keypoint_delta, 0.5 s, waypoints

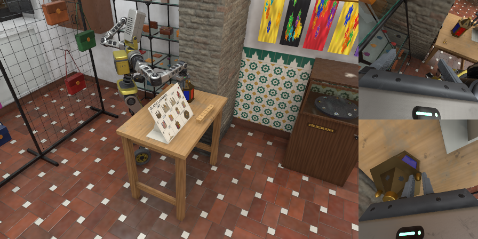R 22 1070 1920, 0 100 0, -66 0 -75, 20. L -387 817 2546, 76 63 -15, -26 9 -96, 110. Base. Camera 1223, 0 59 81, 100 1 0

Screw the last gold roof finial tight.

R500500500461500508540500492 B500500500
